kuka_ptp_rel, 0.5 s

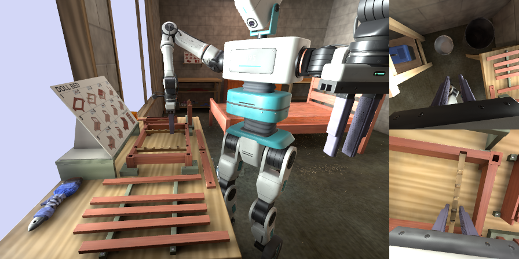R joints -39 131 -3 130 -93 34 96, 301 -348 58, 0 0 -100, -65 -76 0, 31. L joints 102 71 -88 104 -82 102 -101, 420 382 256, 0 0 -100, 71 -71 0, 28. Torso joints 397. Base. Camera 869 407 425, -66 -66 -36, -71 70 1

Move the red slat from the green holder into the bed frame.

R: PTP_REL {A1 13.10, A2 -1.48, A3 -8.58, A4 1.23, A5 8.74, A6 2.90, A7 -11.84}
L: PTP_REL {A1 0.04, A2 -0.07, A3 0.01, A4 0.10, A5 0.01, A6 0.04, A7 0.17}
